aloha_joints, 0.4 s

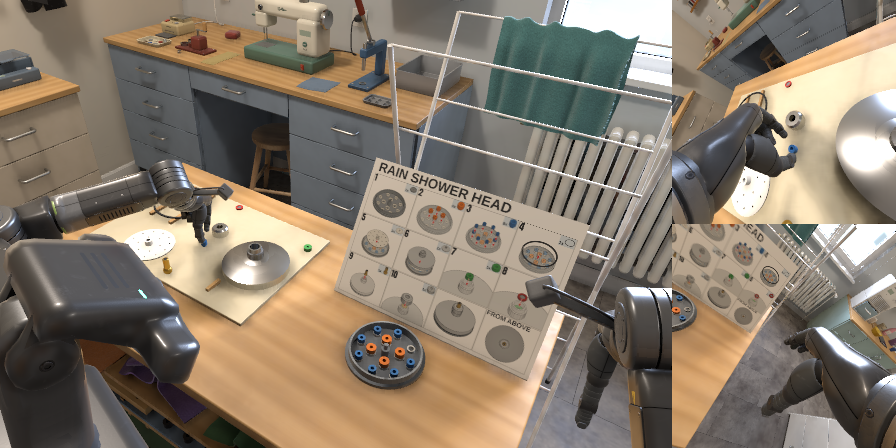R joints 109 49 -58 88 -101 96 -158, 557 -275 255, 0 0 -100, 97 24 0, 96, tips 15 -12 123, 21 106 124, 4 106 125, -13 107 122, -28 104 102. L joints 115 84 -100 100 60 -78 63, 483 547 50, 0 0 -100, -71 -71 0, 16, tips 15 -26 124, 15 -70 126, 6 -44 74, -10 -40 66, -22 -39 60. Torso joints 193. Base. Camera 61 -323 748, 57 58 -58, 73 -68 3
[2.001, 1.471, -1.744, 1.751, 1.051, -1.360, 1.096, 0.16, 0.015, -0.026, 0.124, 0.015, -0.070, 0.126, 0.006, -0.044, 0.074, -0.010, -0.040, 0.066, -0.022, -0.039, 0.060, 1.895, 0.852, -1.008, 1.529, -1.758, 1.681, -2.752, 1.00, 0.015, -0.012, 0.123, 0.021, 0.106, 0.124, 0.004, 0.106, 0.125, -0.013, 0.107, 0.122, -0.028, 0.104, 0.102, 0.193, 0.000, 0.000, 0.000]

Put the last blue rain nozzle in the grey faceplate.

[1.959, 1.484, -1.761, 1.756, 1.029, -1.308, 1.119, 0.16, 0.015, -0.026, 0.124, 0.015, -0.070, 0.126, 0.006, -0.044, 0.074, -0.010, -0.040, 0.066, -0.021, -0.039, 0.059, 1.895, 0.852, -1.008, 1.529, -1.758, 1.681, -2.752, 1.00, 0.015, -0.012, 0.123, 0.021, 0.106, 0.124, 0.004, 0.106, 0.125, -0.013, 0.107, 0.122, -0.028, 0.104, 0.102, 0.193, 0.000, 0.000, 0.000]
